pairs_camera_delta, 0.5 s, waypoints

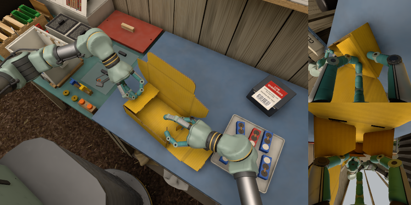R 62 77 680, -74 -25 62, -67 40 -63, 61, tips 0 -37 145, 25 24 145, -38 21 146. L -69 -28 746, 50 73 46, -53 -16 83, 18, tips 0 29 144, 8 -7 137, -8 -7 138. Base. Camera 1524, -5 -47 -88

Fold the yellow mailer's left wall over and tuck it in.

R: position x=+2 y=+8 z=+12 rotation rx=-1.0 ry=-0.9 rz=+0.5 grip=+11 thumb thumb_x=+0 thumb_y=-7 thumb_z=+1 index index_x=+13 index_y=-2 index_z=+1 middle middle_x=+0 middle_y=+0 middle_z=+0 | L: position x=+11 y=+11 z=+20 rotation rx=+14.4 ry=-13.7 rz=+6.8 grip=+33 thumb thumb_x=+0 thumb_y=+32 thumb_z=+3 index index_x=+9 index_y=-4 index_z=+7 middle middle_x=-9 middle_y=-3 middle_z=+7 | base forward=+0 left=+0 turn_left=-0.1
